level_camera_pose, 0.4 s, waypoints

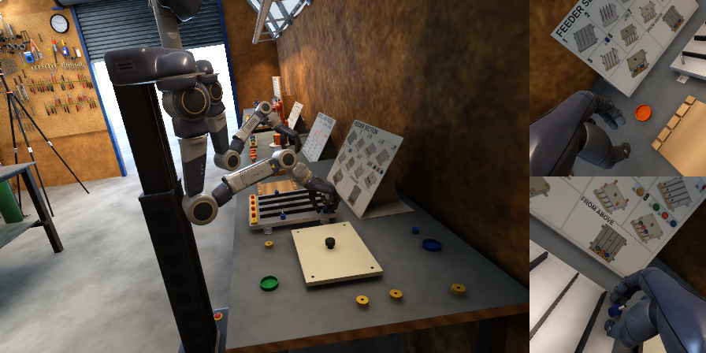R 146 474 947, 4 100 2, 100 -4 6, 27, tips 15 25 124, 24 67 125, 6 68 126, -10 40 64, -22 40 56. L 75 376 1387, 0 100 0, -96 0 29, 27, tips 15 -26 124, 24 -68 126, 6 -68 125, -10 -41 66, -21 -39 59. Base. Camera 519, -5 33 94, 99 14 0
R537618487504600502600496506027t500500500i500500500m500500500r500500500l500500500 L519594597500600500404500529027t500500500i500500500m500500500r500500500l500500500 B500500500

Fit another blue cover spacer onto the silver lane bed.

R539608484504600502600496506028t500500501i500501500r500500501l500499503 Lr500500499
